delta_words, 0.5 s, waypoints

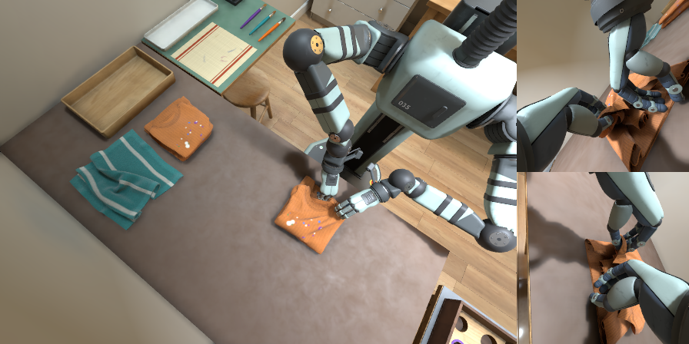R 287 821 263, 0 99 11, -3 11 -99, 10, tips 13 28 104, 17 51 105, 3 51 105, -11 51 102. L 315 782 185, -46 86 -23, 76 51 40, 0, tips 14 -38 102, 17 -51 105, 3 -49 104, -11 -46 102. Base. Camera 1616, 6 93 37, 100 -7 0

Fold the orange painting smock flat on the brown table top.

R left 1 down 4 away 1 tipaway 0 open 2t500500500i501503500m500502502r500503501 L right 4 down 14 away 2 tipaway 0t500490495i500511496m501503499r500500500
